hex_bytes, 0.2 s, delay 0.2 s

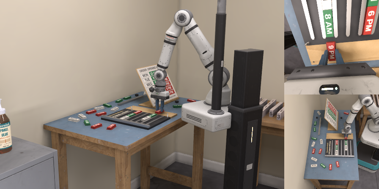R 113 628 2187, 0 100 0, -83 0 56, 23. Base. Camera 669, 0 24 97, 100 0 0

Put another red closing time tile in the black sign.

822801835800800800FFF800800800
